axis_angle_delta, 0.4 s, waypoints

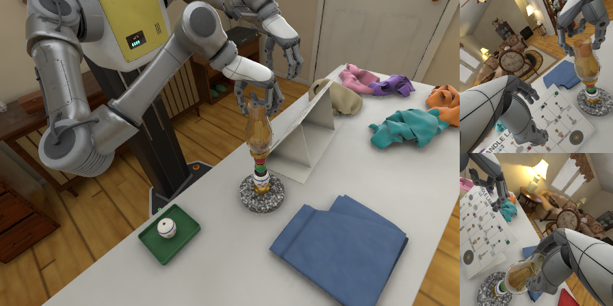R 615 -125 1146, 0 0 -100, 92 39 0, 43, tips 13 19 134, 26 78 135, 7 78 136, -11 43 72. L 587 84 1144, 0 0 -100, -96 30 0, 67, tips 12 -9 134, 26 -93 135, 6 -93 135, -11 -44 72. Camera 848 -564 1492, -44 56 -70, 85 51 -12

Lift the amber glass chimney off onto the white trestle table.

right position: 0.0 0.0 0.0; rotation: -0.02 -0.09 -1.00 0.5; gripper: 2.5; thumb: 0.1 1.9 -0.4; index: -0.1 -0.7 -0.2; middle: 0.0 -0.9 -0.3; ring: 0.0 0.0 -0.3
left position: 0.1 0.0 0.0; gripper: 6.7; thumb: 0.0 0.0 0.0; index: 0.0 0.0 0.0; middle: 0.0 0.0 0.0; ring: 0.0 0.0 0.0
